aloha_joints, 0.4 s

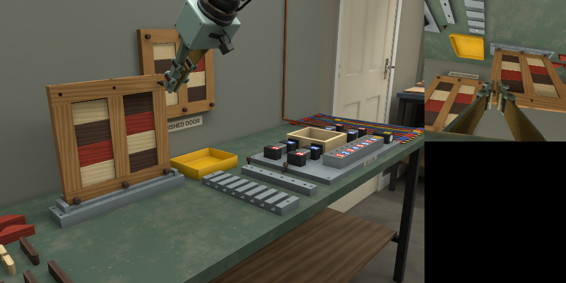R joints -21 25 119 66 -16 -50, 858 226 302, 70 0 -71, 0 100 0, 7. Torso joints 135. Base. Camera 87 803 412, 71 -65 -28, -69 -73 -3
[-0.364, 0.438, 2.068, 1.157, -0.276, -0.874, 0.04, 0.135, 0.000, 0.000, 0.000]

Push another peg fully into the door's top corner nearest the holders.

[-0.353, 0.457, 2.026, 1.215, -0.260, -0.945, 0.05, 0.135, 0.000, 0.000, 0.000]
